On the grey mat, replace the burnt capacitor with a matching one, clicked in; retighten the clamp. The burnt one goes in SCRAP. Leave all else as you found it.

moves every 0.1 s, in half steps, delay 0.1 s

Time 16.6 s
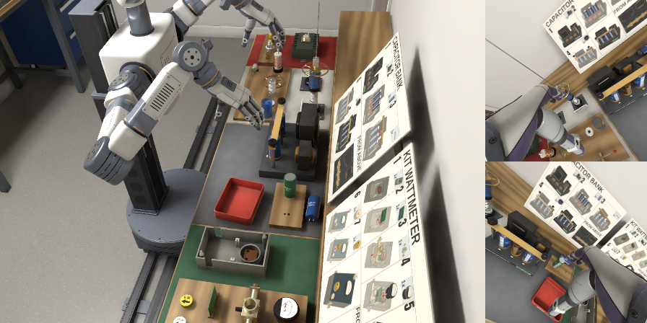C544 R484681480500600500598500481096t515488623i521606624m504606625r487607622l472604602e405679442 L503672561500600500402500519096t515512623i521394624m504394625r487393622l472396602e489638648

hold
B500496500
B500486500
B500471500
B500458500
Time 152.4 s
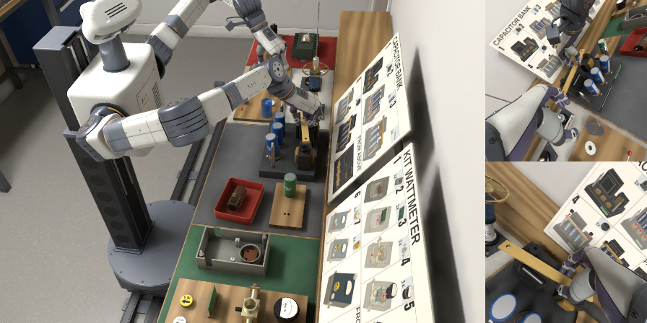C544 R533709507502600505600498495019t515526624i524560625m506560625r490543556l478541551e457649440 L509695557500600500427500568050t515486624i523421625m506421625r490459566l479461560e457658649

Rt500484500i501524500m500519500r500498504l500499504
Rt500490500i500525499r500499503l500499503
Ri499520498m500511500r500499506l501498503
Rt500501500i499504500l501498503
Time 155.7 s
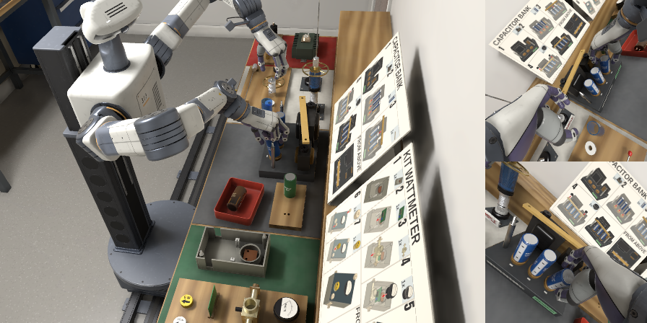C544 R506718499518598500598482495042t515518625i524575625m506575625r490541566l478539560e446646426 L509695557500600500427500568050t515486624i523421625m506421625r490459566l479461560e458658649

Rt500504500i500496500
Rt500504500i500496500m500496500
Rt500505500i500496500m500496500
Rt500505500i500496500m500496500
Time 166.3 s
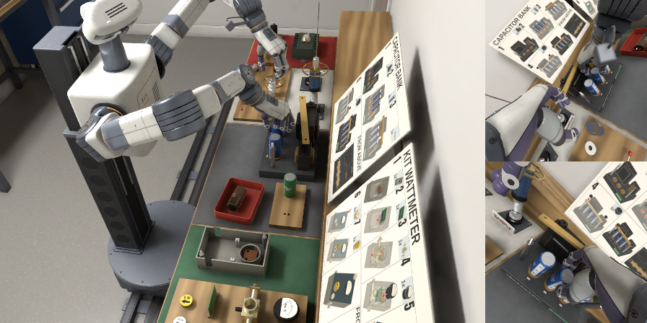C544 R512719512501600501600499496030t515523625i524568626m506569626r490540566l479539559e454645440 L509695557500600500427500568050t515486624i523421625m506421625r490459566l479461560e457658649

R500508500t501516496i499492498l501500497
R500510500t501517496i499492498r500500497
R500512500t502519495i498491498m499489496r500500497l501501497
Rt502522494i498490498m499488496r500500497
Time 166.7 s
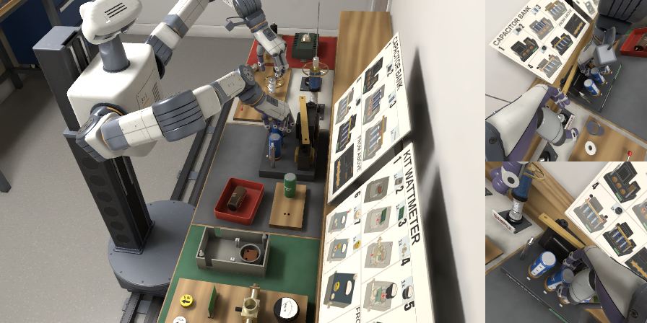C544 R512719512502600501600498496027t515524624i524567625m507567625r490540563l479539557e454645440 L509695557500600500427500568050t515486624i523421625m506421625r490459566l479461560e457658649

Rt502523493i498490497r500500497l500500498
Rr500500497l500500498
Rl500500498
hold
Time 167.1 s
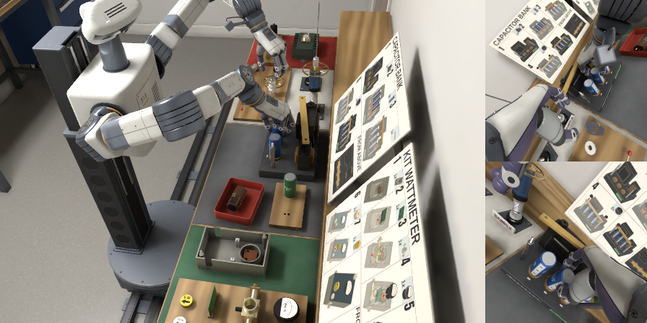C544 R512719512502600501600498496027t515525624i523567625m506566625r491540559l479539554e454645440 L509695557500600500427500568050t515486624i523421625m506421625r490459566l479461560e457658649

Rr500501498l500501498
hold
R500510500
R500506500r499501499l500501499
R500502500
R500500500
R500498500r500502500l500501500
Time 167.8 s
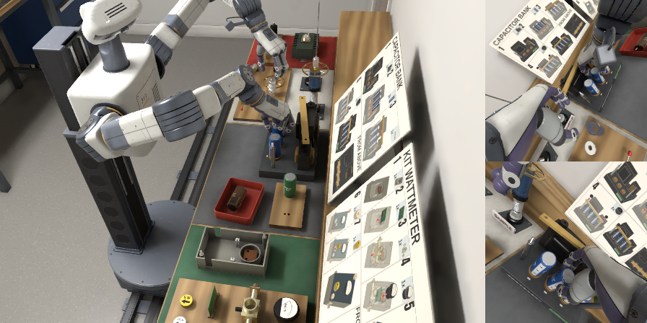C544 R512719512501600501600499496027t515525624i523567625m506567625r490541556l478541551e454645440 L509695557500600500427500568050t515486624i523421625m506421625r490459566l479461560e457658649

Re497492502
R500496500t502515496i499493498m500491497r500502499
Rt502517496
Rt502515496
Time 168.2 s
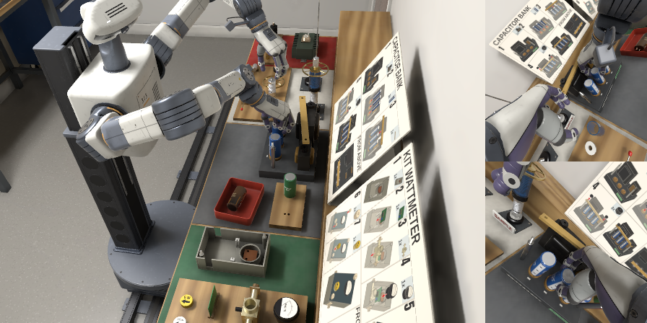C544 R512719512501600501600499496027t515525624i523567625m506567626r490543556l478542551e454644440 L509695557500600500427500568050t515486624i523421625m506421625r490459566l479461560e457658649

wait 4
R499496498
hold
Rt502517496
Rt502520495i499491498m500490496
Rt502522494i499490498m500488496
Rt502523493i499489497m500488495
R500496500t501519494i499491497m500489496
R498494501t501515496i499493498m500491497
hold
Rt501517495
Rt502519495i499491498m499489496
Rt502522493i498490497m499488495
Rt502523493i498489497
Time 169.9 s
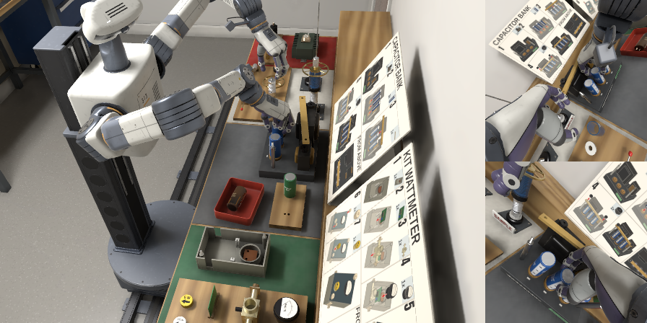C544 R512719512501600501600499496027t515525624i524567625m506567626r490543556l478542551e454644440 L509695557500600500427500568050t515486624i523421625m506421625r490459566l479461560e457658649

Rt502525493i498488497m500486495
hold
Rt502519495i499491498m500489497 Lt500495500i500505500m501505500
R500498500t500506499i499497499m500496499
Rt500499500i500501500m500501500 Lt500499500i500500501m501500500
R500500500t500497500i500503500m500503500 Lt500495499i500502500m500502499r500500499l500500499
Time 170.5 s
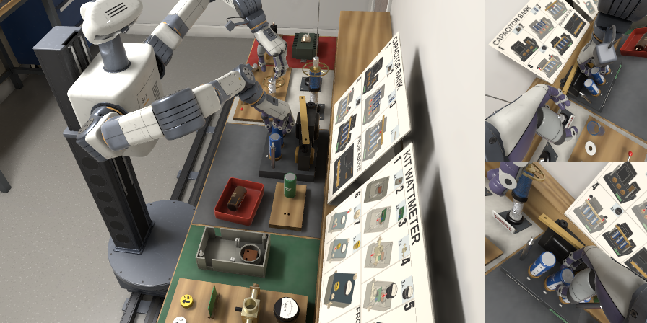C544 R512719512501600501600499496028t515524625i524567626m506567626r490543556l478542551e454644440 L509695557500600500427500568042t515482624i523425625m507425625r490459566l479461560e457658649

Rt500495499i500505499m499505499 Lt500501500i501500500m499500500r499500500l500501500
R499500498t500491500i500510500m500511499r500498504l501498503 Lt500495500i500504500m499504500l500500499
R499494498t500494500i500507500m500508499l500499503 Lt500492499i500505499m500505499r500500497l500500498
R500478500t500497500r500498507l501498505 Lt500499500i500501500m501500500r500500501l500500501
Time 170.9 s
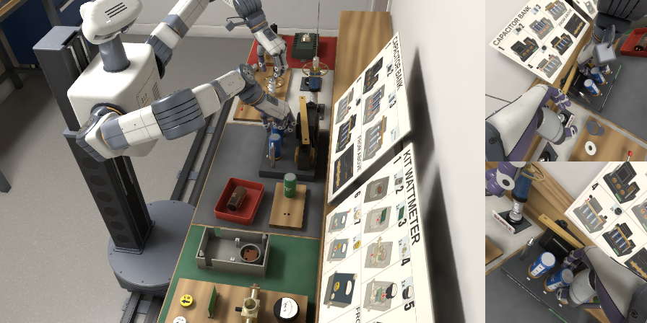C544 R512718512501600501600499496043t515517624i524575625m505575626r490542558l478541552e454644440 L509695557500600500427500568039t515480624i524426626m506426625r490460566l479461559e457658649

R500458500r500500504l500499503 L502500499500498500500t500503500m500498500r500500501l500500501
R500430500m501500500r500500502 L514502488500488500500r500500502
R506414491503500501500r500500502l500500502e472470490 L530506476498474501500
R532426462508500502500 L554512458497454502500i500499500
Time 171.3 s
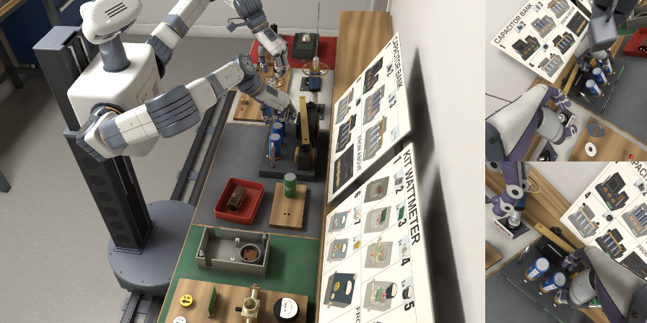C544 R512708512501600501600499496046t515516624i524577625m506578625r490541562l478540556e452642439 L511695556500600500423500564040t515481624i524426625m506426625r490460566l478461560e458657648

R560456432516500502500r500500502 L571516444497440502500
R579482412520500501500r500500502l500500502 L585520432497430502500e559444397
R578498411519502500500 L586522431496428501500e558450385
R560514432514502500500 L567528449497442499500e547470404
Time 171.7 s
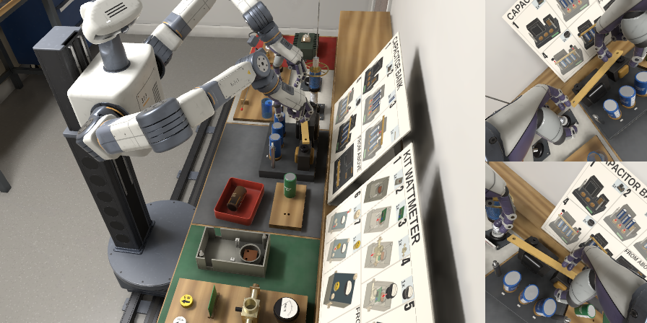C544 R524700499500599511600500496046t515516624i524577625m507578625r490541565l478540558e448644431 L525698545498600496404499528040t515481624i524426625m506425625r490460566l478461560e468648633

R536526457509500499500r500499501 L542534470497462499500e533490438
R518534483504500499500 L521538488
R507534496 L508538497499494498500
R500534500 L500532500
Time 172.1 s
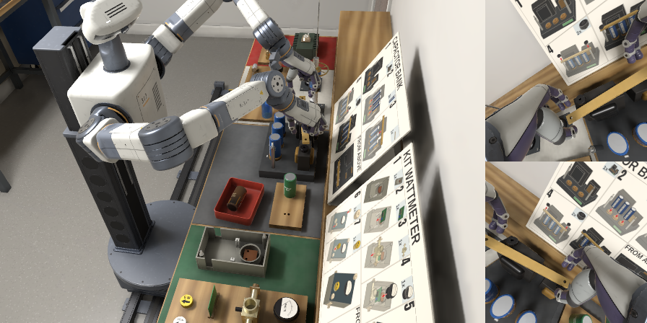C544 R531705492500599517600501495046t515516624i524577625m507578625r490540566l478540559e448651424 L533705539499600494400499505041t515481624i524426625m506425625r490460566l478461560e475645619

R498528501 L497528499
R498518501
L500506500
R500500500
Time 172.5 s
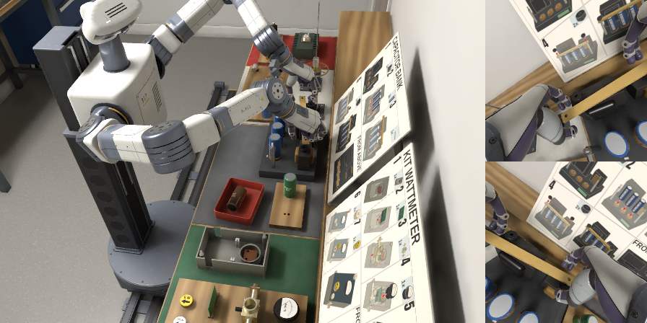C544 R531710492500599517600501495046t515516624i524577625m507578625r490540566l478540559e449654424 L533710539500600495400500505041t515481624i524426625m506425625r490460566l478461560e476647619

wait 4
R502502499
hold
hold
hold
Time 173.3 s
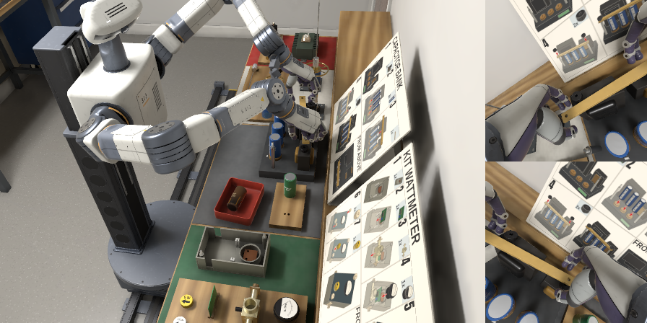C544 R531710492500599517600501495046t515516624i524577625m507578625r490540566l478540559e449654424 L533710539500600495400500505041t515481624i524426625m506425625r490460566l478461560e476647619

Rt500505500i500495500m500495500 Lt500495500i500505500m500504500
hold
Ri500495500m500495500 Li500505500m500504500
Rt500504500i500495500m500495500 Lt500497500i500505500m500504500
Rt500504500i500495500m500495500 Lt500497500i500505500m500504500
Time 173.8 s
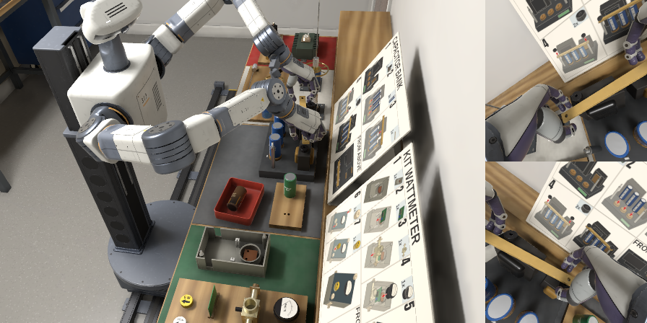C544 R531710492500599517600501495037t515520624i524572625m507573625r490540566l478540559e449654424 L533710539500600495400500505032t515477624i524430625m506429625r490460566l478461560e476647619

Ri500495500m500495500 Lt500497500i500505500m500504500
Rt500504500i500495500m500495500 Lt500497500i500505500m500504500
Rt500504500i500495500m500495500 Lt500497500i500505500m500504500
Rt500504500i500495500m500495500 Lt500496500i500506500m500504500
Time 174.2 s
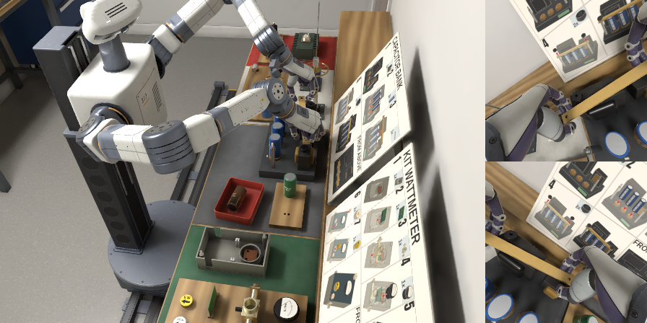C544 R531710492500599517600501495027t515524624i524566625m507567625r490540566l478540559e449654424 L533710539500600495400500505024t515473624i524436626m506434625r490460566l478461560e476647619

Rt500504500i500495500m500495500 Li500506499m500504500
Rt500504500i500495500m500495500 Lt500501500i500502499m500504500
Rt500504500i500495500m500495500 Lm500504500
Rt500501500i500499500m500499500 Lm500504500
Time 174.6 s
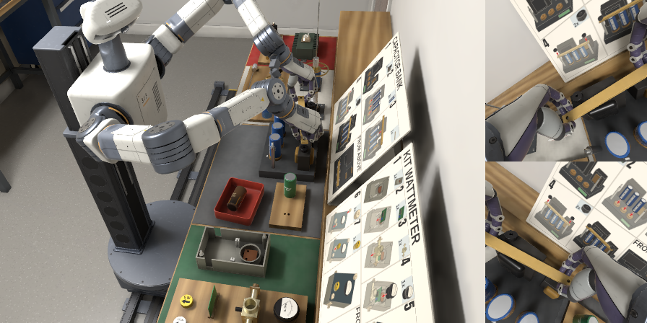C544 R531710492500599517600501495018t515528624i524561626m507561626r490540566l478540559e449654424 L533710539500600495400500505018t515472624i524439626m506439625r490460566l478461560e476647619

Rt500507498i499497498m500498498r500500499 Lt500497500m501500500
Rt501512497i499495498m499496498r500500497l501500498 Lt500491498i499503499m500501499r500500499l501500499
Rt501514496i499494498m499494497 Lt501486497i499505499m500503498r500500497l501500497
Rr500500497l501501497 Lt501486496i499507498m499505497
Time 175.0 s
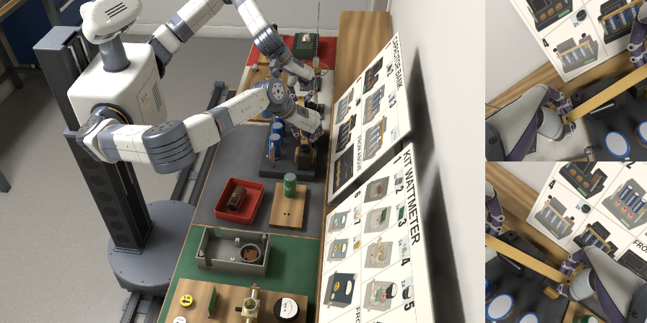C544 R531710492500599517600501495016t515529624i524560625m507560625r490540565l478540559e449654424 L533710539500600495400500505018t515472624i524440625m507440625r490460566l479461560e476647619

Ri498492498m500493498r500500497 Lt501492498i499505499m500504498r500500497
Rr500500497l501500498 Lr500500497l501500497
Rr500500497l500500498 Lt500493498
Lr500500497
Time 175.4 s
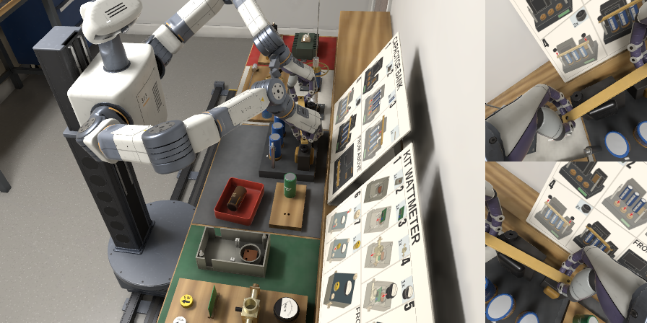C544 R531710492500599517600501495015t515529624i524560626m506560626r490540561l479540556e449654424 L533710539500600494400500505016t515471624i524440625m506440625r490460562l479461556e476647619

Rt501513496m499494497r500501497l500500498 Lr500500497l500500498
R500496500 L500496500
R500490500r500501498l500501498 L500490500
R500484500 L500484500r500499498l500499498
